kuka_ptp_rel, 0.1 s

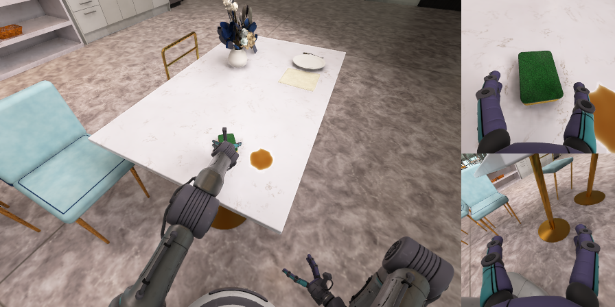R joints 98 42 -9 135 -72 86 67, 237 -180 631, 78 55 -30, 50 -83 -23, 83, tips 0 -50 96, 8 49 97, -8 49 97. L joints 115 -22 -10 50 160 15 -44, 583 77 779, 82 7 -57, 9 -100 0, 83, tips 0 50 96, 8 -49 97, -8 -49 97. Torso joints 90. Camera 58 8 1326, 66 7 -75, 10 -99 0

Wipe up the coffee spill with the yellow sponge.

; hold
